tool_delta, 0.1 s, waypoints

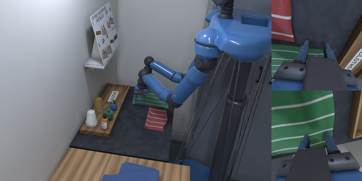R 113 1046 1921, -9 100 1, -98 -9 19, 46. L 72 1050 1718, -8 100 5, -98 -9 19, 46. Base. Camera 1101, 2 49 87, 100 -4 0

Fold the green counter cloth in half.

R449541509503499501500 L450543511500499500500 B500500500
